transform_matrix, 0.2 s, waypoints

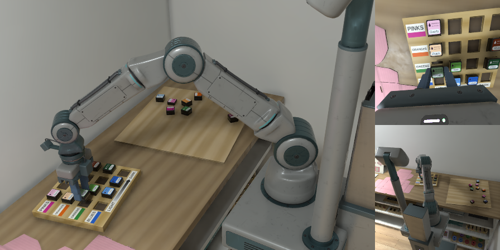R 565 328 66, 1 0 -100, 22 -97 0, 32. Base. Camera -219 945 877, 46 -70 -54, -85 -52 -5
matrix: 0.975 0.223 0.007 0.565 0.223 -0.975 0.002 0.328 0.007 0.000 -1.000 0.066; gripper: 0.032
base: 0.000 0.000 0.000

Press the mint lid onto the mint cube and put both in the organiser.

matrix: 0.975 0.223 0.007 0.565 0.223 -0.975 0.002 0.328 0.007 -0.001 -1.000 0.066; gripper: 0.020
